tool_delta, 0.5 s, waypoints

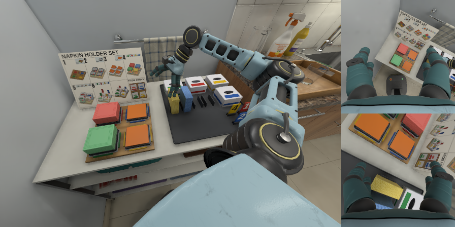R -36 315 458, -55 83 -12, -61 -30 74, 112, tips 18 -72 128, 19 72 128, -19 71 128, -19 -72 128. L -283 -109 195, -37 77 52, 77 -6 63, 112, tips 19 66 131, 19 -66 131, -19 -66 131, -19 66 131. Base. Head -41 49. Camera 501, 0 75 66, 100 0 0

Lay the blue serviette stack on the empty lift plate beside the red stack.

R406455439488537552500t500499500i500500500m500500500r500500500 L500500500 B500500500
